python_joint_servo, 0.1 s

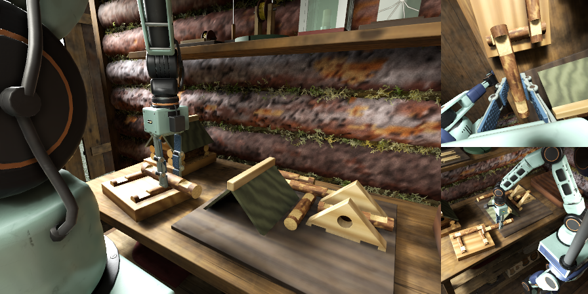R joints -16 30 17 115 -13 37 -41, 402 227 135, -1 1 -100, 99 -12 -1, 32. Torso joints 403. Base. Camera 3 -214 391, 78 55 -29, 57 -82 -1
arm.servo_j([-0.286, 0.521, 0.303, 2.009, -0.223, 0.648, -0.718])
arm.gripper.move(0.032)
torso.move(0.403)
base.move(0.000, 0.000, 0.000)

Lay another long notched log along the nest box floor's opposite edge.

arm.servo_j([-0.405, 0.580, 0.289, 1.913, -0.236, 0.677, -0.598])
arm.gripper.move(0.000)
